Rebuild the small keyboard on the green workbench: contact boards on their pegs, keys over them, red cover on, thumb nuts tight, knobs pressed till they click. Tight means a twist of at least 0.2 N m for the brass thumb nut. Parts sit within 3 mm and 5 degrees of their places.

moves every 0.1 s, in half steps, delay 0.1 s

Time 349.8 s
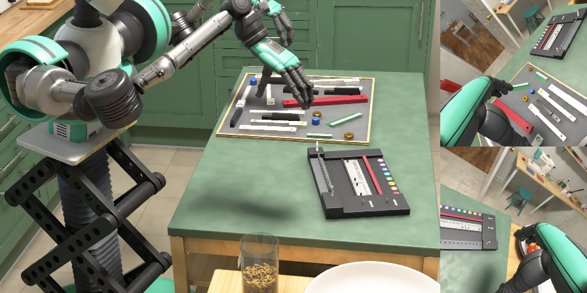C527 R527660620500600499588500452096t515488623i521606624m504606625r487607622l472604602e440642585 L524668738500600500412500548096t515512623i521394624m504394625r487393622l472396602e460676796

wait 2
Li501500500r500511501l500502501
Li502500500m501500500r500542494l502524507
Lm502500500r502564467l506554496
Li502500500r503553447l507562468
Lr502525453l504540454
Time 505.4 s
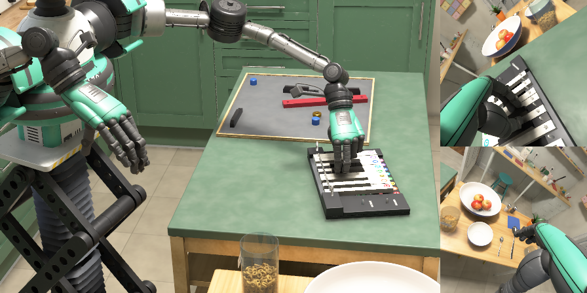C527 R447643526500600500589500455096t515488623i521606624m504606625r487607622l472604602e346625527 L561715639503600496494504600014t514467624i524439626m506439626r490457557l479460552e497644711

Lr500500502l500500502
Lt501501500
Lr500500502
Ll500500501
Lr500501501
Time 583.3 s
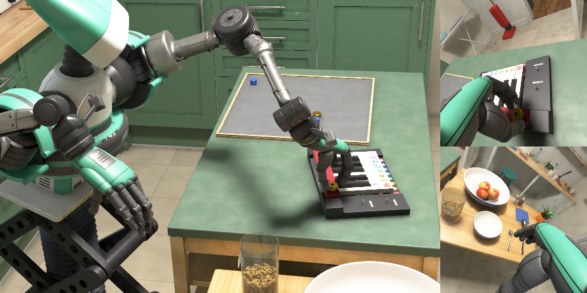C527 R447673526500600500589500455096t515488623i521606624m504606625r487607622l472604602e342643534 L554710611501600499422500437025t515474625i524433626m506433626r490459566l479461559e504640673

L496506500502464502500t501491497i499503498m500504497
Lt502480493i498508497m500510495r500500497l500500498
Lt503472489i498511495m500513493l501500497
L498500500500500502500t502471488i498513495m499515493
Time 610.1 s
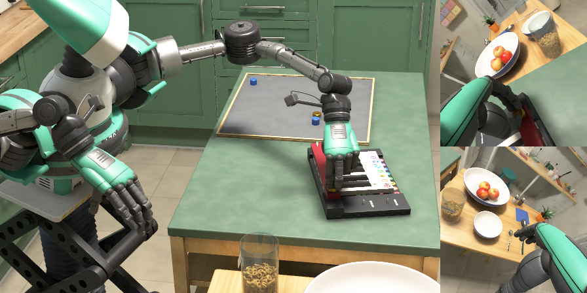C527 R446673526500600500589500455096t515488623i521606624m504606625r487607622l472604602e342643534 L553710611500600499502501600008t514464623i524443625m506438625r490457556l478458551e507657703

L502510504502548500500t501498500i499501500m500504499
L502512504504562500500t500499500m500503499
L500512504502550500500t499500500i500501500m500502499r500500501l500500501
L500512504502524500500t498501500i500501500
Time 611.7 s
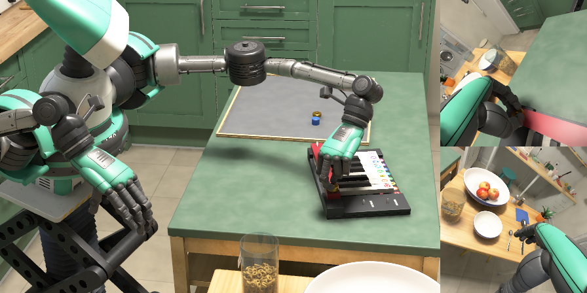C527 R446673526500600500589500455096t515488623i521606624m504606625r487607622l472604602e342644534 L553710612500600499570501572009t520464623i523443624m506438625r490457556l478458551e509661678

Lt496500500i500499500m500502499r500500501l500500501
L504512502502498500500t496505501i501494501m500498500r500503503
L504512502502486500500t496510501i501489501m500493500r500504506l501502505
L504510502502470500500t496511501i501489501r500502505l501502507
L504508502502444500500t495513502i500492501m500494501r500500504l501502506
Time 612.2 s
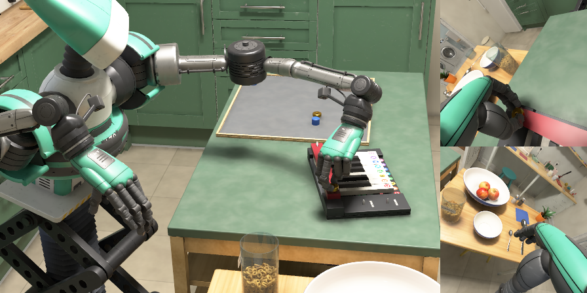C527 R446673526500600500589500455096t515488623i521606624m504606625r487607622l472604602e342644534 L553711612500600499565501576018t518468623i524436625m506434625r490460560l478460554e509662680

L502500500500418500500i500497500r500500502l500501504e497482602
L498492502500408498500t499502500r500500502l500500502
L496492502498410498500r500500502
L498496500498418500500t501498500r500500502e482466563
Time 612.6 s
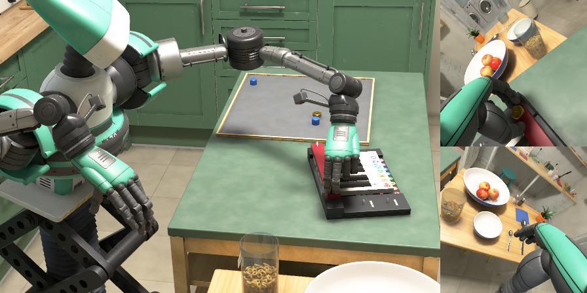C527 R447673526500600500589500455096t515488623i521606624m504606625r487607622l472604602e342643534 L553711612500600501514499599031t514477624i524431625m506430626r490460564l478461559e508658698

L500498498498424500500r500500502
L500498498498432500500
L498498498498438500500
L498498500500440500500e492460499
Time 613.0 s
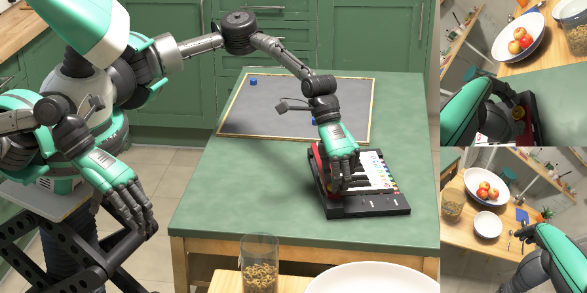C527 R447673526500600500589500455096t515488623i521606624m504606625r487607622l472604602e342644534 L553711612500600500461500592030t515476624i524431625m506430626r490460566l478461559e505651707

L498500500500440500500
L500500498500436500500
L500502498500432500500t500499500m500502500e497466472
L500500498500424500500t500495500i500504500m500506500e503482462
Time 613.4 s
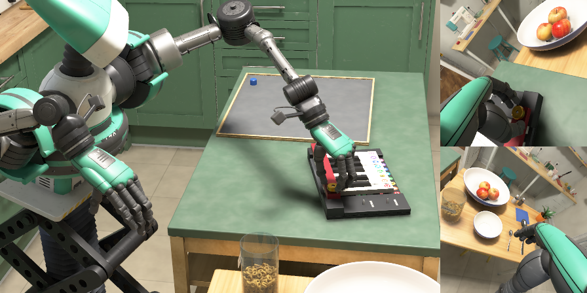C527 R446673526500600500589500455096t515488623i521606624m504606625r487607622l472604602e342643534 L553711612500600500424500565030t515475624i524431625m506430626r490460566l478461559e504644706

L500500498500414500500
L498502498500434500500t500495500i500504500m500506500
L498504500500470500500t500496500i500505500
Lt500498499i500501500m500502499
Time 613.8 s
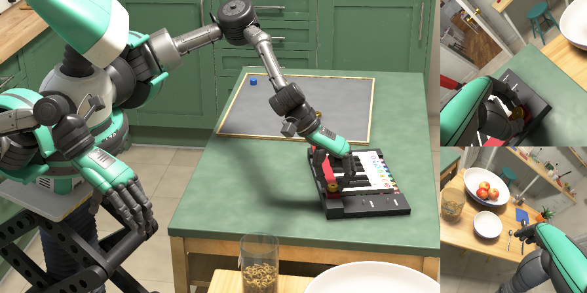C527 R447673526500600500589500455096t515488623i521606624m504606625r487607622l472604602e342643534 L553711611500600500402500522020t515471625i524435625m506436626r490460566l478461559e505641697

L500504500t502485495i499506498m500508496r500499498l501500498
Lt503474490i498511496m499514493r500500497
Lt504471488i498513495m499515493l501500497
Lt504470487i498514495m499515493r500500497
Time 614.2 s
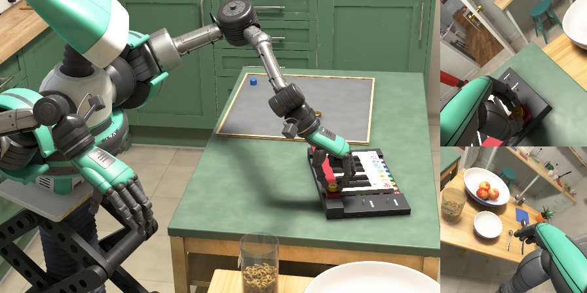C527 R446673526500600500589500455096t515488623i521606624m504606625r487607622l472604602e342643534 L553711612500600500402500521016t514468623i524437625m506437625r490460564l479460558e505641696

L500504500500510500500t504475490i498512496m500514494r500500497l500500498
L498508500500524500500m500513494r500500497l500500498
L498508500502538502500r500500497l500500498
L498510500502550502500t502482493i499508498m500511495r500500497l500499498
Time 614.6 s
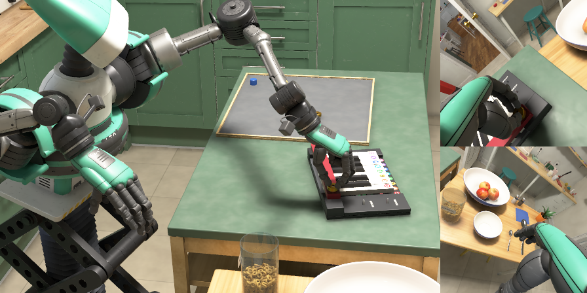C527 R446673526500600500589500455096t515488623i521606624m504606625r487607622l472604602e342643534 L553711612501600500405501531007t516462622i523440624m505439625r491460560l479460555e505641699

L498510500500556500500t501485494i499506498m501509495l500499498
L498510498500556500500t499488496i500505499m501507497r500499498l500499498e497518530
L498510498500542500500t497492497i500503499m501505497l500499498e499510516
L496510496t496495498i500503499m500504498
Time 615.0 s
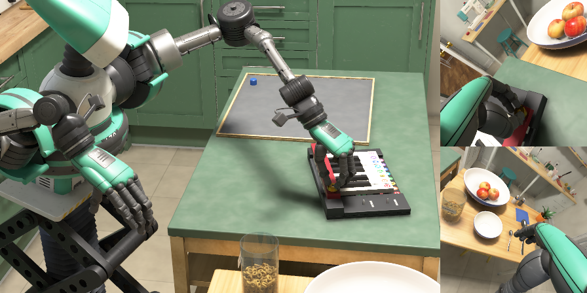C527 R446673526500600500589500455096t515488623i521606624m504606625r487607622l472604602e342643534 L554710612501600500423501564008t522463622i523439624m506440625r491460558l479459553e504644705

Lt494496499i500502500m500503499r499499499
Lt494495498m501503498l500499499
Lt495491497i500504499m501505498
Lt495494498i500502499m501503498r500500501l500500501
Lt494502500i500497500m501497499r500500502l501502503
Lt493510502i500493501m501491501r500501505l501502506
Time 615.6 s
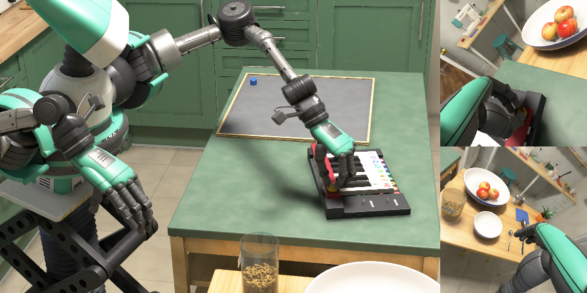C527 R446673526500600500589500455096t515488623i521606624m504606625r487607622l472604602e342643534 L554710612501600499425501567009t522463622i523439624m505441624r490459557l478458552e504645706

Lt493513502i501492501m501490501l501502507
L496508498502502502500t494514502i501493501m501492501r500502504
L500504500t496511501m500497500r500502503l500501503
Lt499503500i500499500r500501503
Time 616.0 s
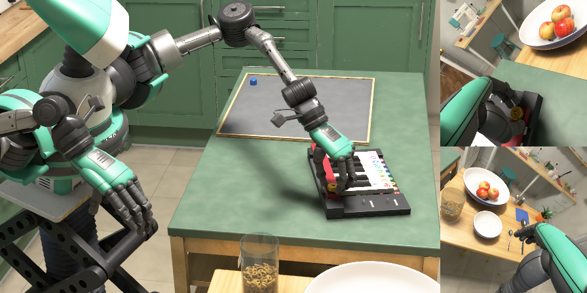C527 R446673526500600500589500455096t515488623i521606624m504606625r487607622l472604602e342643534 L553712611500600500426500567030t515476624i524431625m506430625r490460562l479461559e504645705

Lt501499500
Li500501500
Lt501498500r500499501
Lr500499501
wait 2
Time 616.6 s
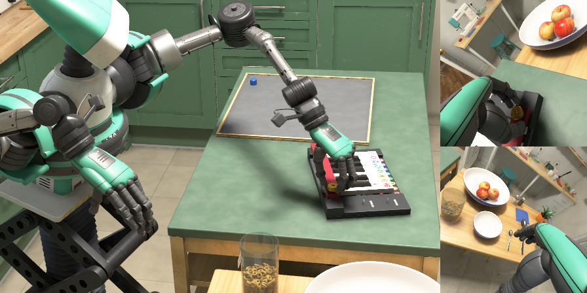C527 R447673526500600500589500455096t515488623i521606624m504606625r487607622l472604602e342643534 L553712611500600500426500567030t515476624i524431625m506430625r490460566l479461559e504645706

L500480502
L499464508t500501500i500498500m500499500
L502466540500492500500
L505480577500482500500
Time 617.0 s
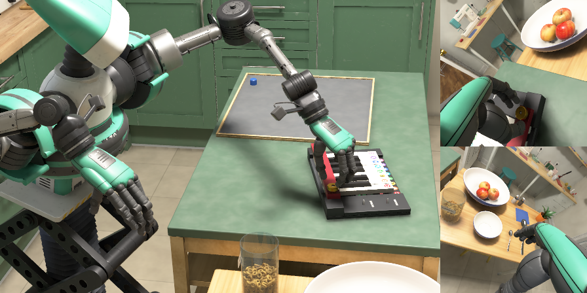C527 R447673526500600500589500455096t515488623i521606624m504606625r487607622l472604602e342643534 L553707613500600500426500567031t515476624i524430625m506430625r490460566l479461559e504644707

L506490607500476500500e469506579
L505496623500474500500e457514593
L505500627500472500500e453530592
L505502627502472502500e452550588
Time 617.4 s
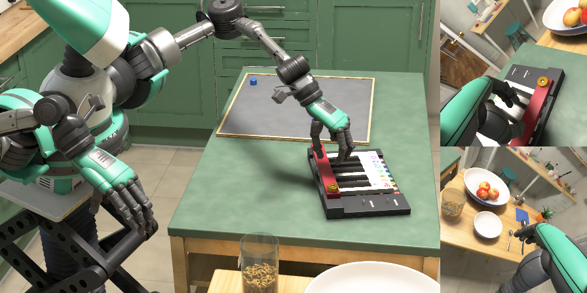C527 R447673526500600500589500455096t515488623i521606624m504606625r487607622l472604602e342643534 L554705636500600499415501553033t515477624i524429625m506429625r490460566l479461559e497645723

L507500627502472502500e447550579
L506500629502472500500
L506500629502472500500
L506502629502472500500
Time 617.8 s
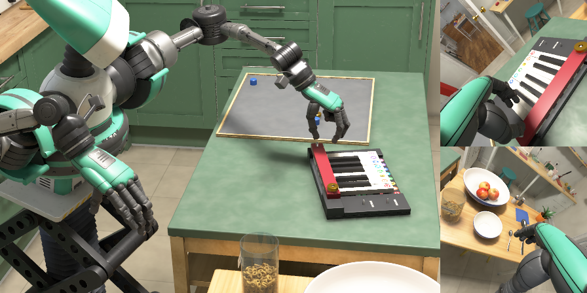C527 R447673526500600500589500455096t515488623i521606624m504606625r487607622l472604602e342643534 L555705662501600499406501534033t515477624i524429625m506429625r490460566l479461559e486656740

L507502627502472502500
L507500627502472502500
L506500629502472500500
L506500629502470500500e446548523
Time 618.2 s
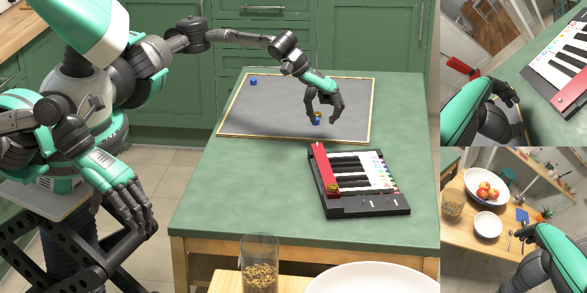C527 R447673526500600500589500455096t515488623i521606624m504606625r487607622l472604602e342643534 L557705689500600499401500515033t515477624i524429625m506429625r490460566l479461559e472666751

L506502629502472500500
L505506623500474500500
L504514615502474502500
L505518601502476502500
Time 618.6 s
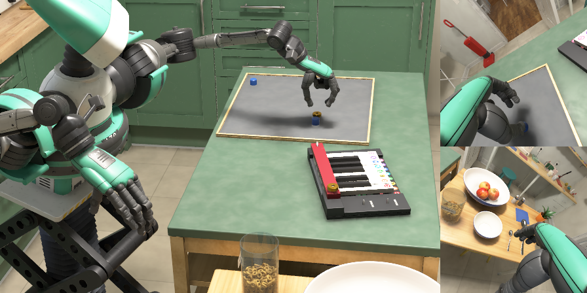C527 R447673526500600500589500455096t515488623i521606624m504606625r487607622l472604602e342643534 L558707719500600499400500492033t515477624i524429625m506429625r490460566l479461559e460676756

L505526579502482500500
L503534556500488498500e482518502
L501534530500494498500e488514501
L501528512e494510499
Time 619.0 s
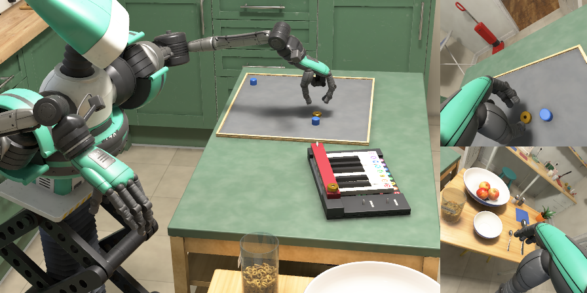C527 R447673526500600500589500455096t515488623i521606624m504606625r487607622l472604602e342643534 L559712731500600499402500483033t515477624i524429625m506429625r490460566l479461559e456678756

L500516502502498500500
hold
L498500500500500500500
hold
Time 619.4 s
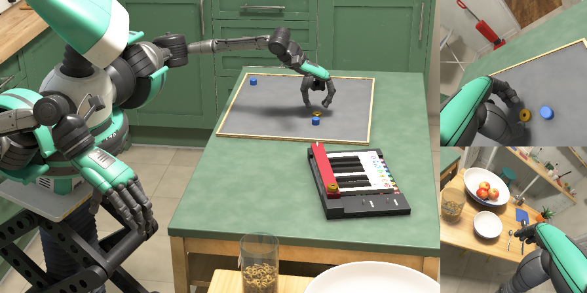C527 R447673526500600500589500455096t515488623i521606624m504606625r487607622l472604602e342643534 L559715732500600500402500482033t515477624i524429625m506429625r490460566l479461559e455679756

hold
hold
hold
L500500498
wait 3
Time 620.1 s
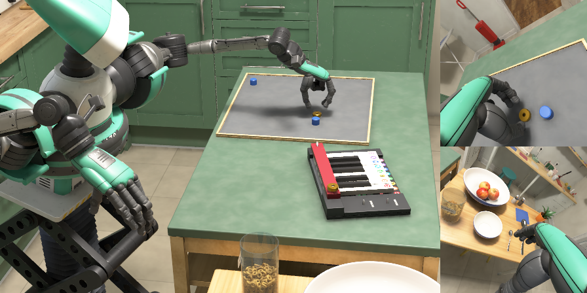C527 R447673526500600500589500455096t515488623i521606624m504606625r487607622l472604602e342643534 L559715732500600500402500482033t515477624i524429625m506429625r490460566l479461559e455680756

L500512498
L498524498
L498528498
L500524500
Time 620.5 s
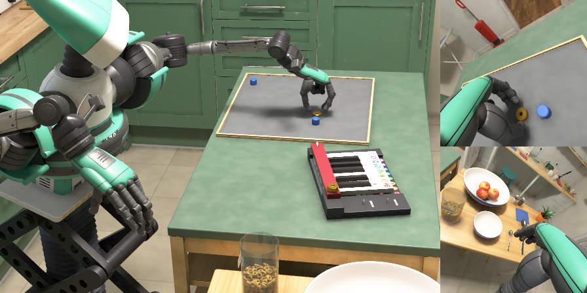C527 R447673526500600500589500455096t515488623i521606624m504606625r487607622l472604602e342643534 L558719731500600500402500482033t515477624i524429625m506429625r490460566l479461559e455680756

L500518500
L500512500
hold
hold
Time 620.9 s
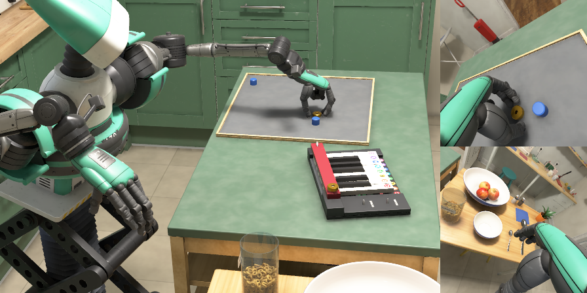C527 R447673526500600500589500455096t515488623i521606624m504606625r487607622l472604602e342643534 L559722731500600500402500482033t515477624i524429625m506429625r490460566l479461559e454680756

Lt500497500i500502500m500502500
Lt500495500i500508500m500505500
L500500500i500509500
Lt500496500i500504500m500505500
Lt500496500i500504500m500505500
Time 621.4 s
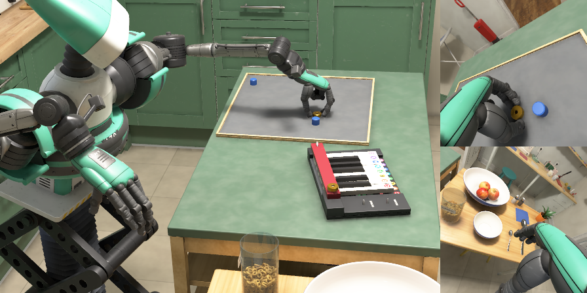C527 R447673526500600500589500455096t515488623i521606624m504606625r487607622l472604602e342643534 L559722731500600500402500482024t515473624i524435625m506433625r490460566l479461559e454680756

Lt501500500i499501500m501500500
Lt501488497i499507498m500504498r500499499l500500499
Lt503476491i498513495m499509495r500500497l501500497
Lt503468487i497517494m499514494
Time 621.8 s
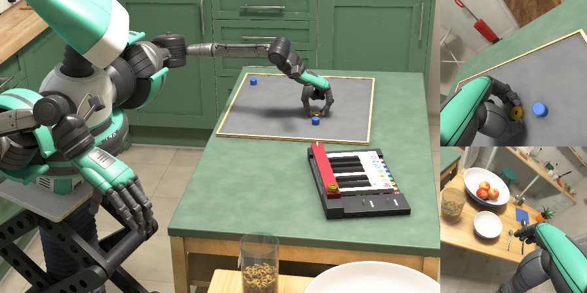C527 R447673526500600500589500455096t515488623i521606624m504606625r487607622l472604602e342643534 L559722731500600500402500482020t515472624i524436626m507436625r490460566l479461559e454680756

Li497517494r500500497l501499497
Li497519494m500513495r500500497l501499497
Li497519493
Lt505472489i497518494r500500497l500500498
